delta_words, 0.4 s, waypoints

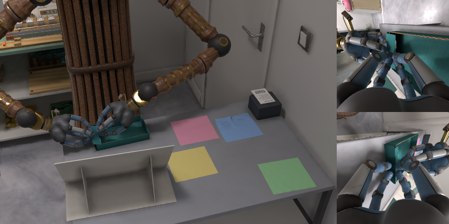R -365 1257 1406, 82 53 21, 54 -60 -59, 23, tips 0 -19 178, 20 3 179, 1 23 180, -17 4 178. L -310 1242 1423, -77 61 -19, 24 56 79, 0, tips 0 8 178, 12 0 180, 0 -9 179, -11 -1 180. Base. Camera 1296, 0 62 78, 100 1 0

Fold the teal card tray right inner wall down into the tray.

R right 3 down 11 away 2 tipleft 1 close 15t500500500i493492497m493489495r498496501 L left 7 down 24 near 3 tipaway 0t500498498i495498497m499504497r504501496 B500500501
